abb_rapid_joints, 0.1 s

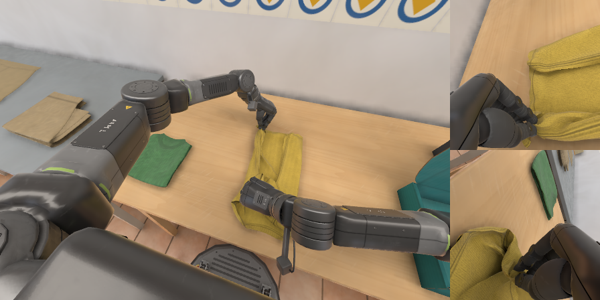R joints 65 34 -97 137 19 -63 15, 306 11 55, 51 0 -86, 3 100 2, 0, tips 13 41 124, 21 52 126, 1 50 126, -13 47 122, -27 49 109. L joints 82 17 -93 51 109 -50 -38, 614 45 44, -6 0 -100, -44 90 3, 0, tips 15 -40 126, 22 -51 126, 3 -48 125, -13 -47 122, -28 -49 109. Torso joints 285. Base. Head 18 51. Camera 87 24 566, 56 20 -80, 32 -95 -2
T_ROB_R: MoveAbsJ [64.8,34.5,-97.1,137.4,18.6,-62.6,14.7], vmax, fine, tool0;
T_ROB_R: g_MoveTo 0.0;
T_ROB_R: Set_thumb [13.2,40.8,124.4];
T_ROB_R: Set_index [20.8,52.4,126.1];
T_ROB_R: Set_middle [1.3,50.3,126.4];
T_ROB_R: Set_ring [-12.5,47.3,121.9];
T_ROB_R: Set_little [-27.2,48.5,109.0];
T_ROB_L: MoveAbsJ [81.7,17.0,-92.8,51.4,109.4,-50.3,-38.1], vmax, fine, tool0;
T_ROB_L: g_MoveTo 0.0;
T_ROB_L: Set_thumb [14.9,-39.9,125.6];
T_ROB_L: Set_index [22.4,-51.1,125.9];
T_ROB_L: Set_middle [2.6,-47.8,125.0];
T_ROB_L: Set_ring [-12.7,-46.7,121.8];
T_ROB_L: Set_little [-28.0,-48.8,109.5];
Set_torso [284.8];
Set_base [0.0,0.0,0.0];
Set_head [18.5,50.9];

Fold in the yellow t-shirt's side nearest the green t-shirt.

T_ROB_R: MoveAbsJ [63.4,38.4,-98.0,139.0,14.7,-60.7,13.7], vmax, fine, tool0;
T_ROB_R: Set_thumb [19.3,72.8,108.3];
T_ROB_R: Set_index [19.5,32.6,117.3];
T_ROB_R: Set_middle [4.6,39.5,120.5];
T_ROB_R: Set_ring [-12.5,47.2,121.8];
T_ROB_R: Set_little [-27.1,49.3,109.0];
T_ROB_L: MoveAbsJ [81.3,14.6,-92.2,48.2,110.2,-52.4,-39.1], vmax, fine, tool0;
T_ROB_L: Set_thumb [19.1,-75.2,108.1];
T_ROB_L: Set_index [18.4,-31.3,117.3];
T_ROB_L: Set_middle [4.6,-40.1,121.1];
T_ROB_L: Set_ring [-12.7,-47.4,121.7];
T_ROB_L: Set_little [-27.9,-49.3,109.5];
Set_base [-0.1,0.0,0.0];
